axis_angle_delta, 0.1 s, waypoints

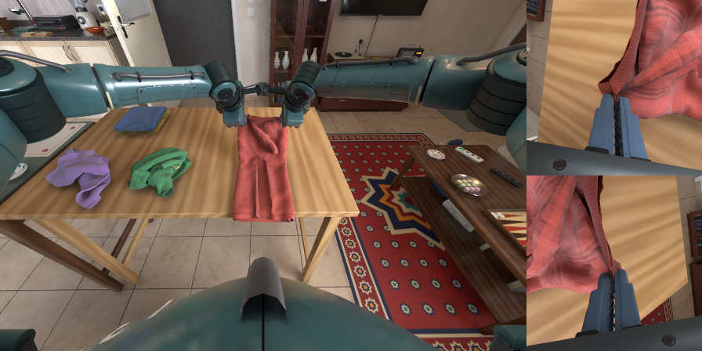R 675 -64 973, 64 15 -76, 76 1 64, 4. L 675 65 974, 64 -14 -76, -76 0 -65, 4. Base. Head 0 45. Camera 111 0 1282, 71 0 -71, 0 -100 0

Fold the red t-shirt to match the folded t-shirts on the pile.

right position: -2.1 0.0 0.6; rotation: 0.00 -1.00 0.00 3.0; gripper: 0.0
left position: -2.1 0.0 0.6; rotation: 0.07 -0.88 0.47 0.5; gripper: 0.6
base: 0.0 0.0 0.0
head: 0.0 0.8
